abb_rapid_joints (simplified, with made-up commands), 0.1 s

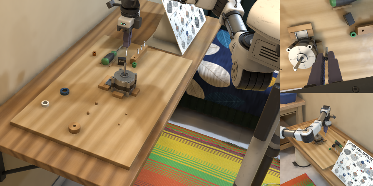R joints 53 99 -80 104 -79 98 -145, 726 0 176, 1 0 -100, 31 -95 1, 8. Torso joints 619. Base. Camera -33 1008 898, 44 -66 -60, -79 -61 9
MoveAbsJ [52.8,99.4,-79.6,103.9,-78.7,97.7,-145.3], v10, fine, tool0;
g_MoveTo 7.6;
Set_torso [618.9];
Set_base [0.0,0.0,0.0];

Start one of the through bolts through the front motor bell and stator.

MoveAbsJ [49.4,99.8,-78.3,105.3,-77.4,98.8,-152.2], v300, fine, tool0;
g_MoveTo 0.4;
Set_base [0.1,0.0,0.0];
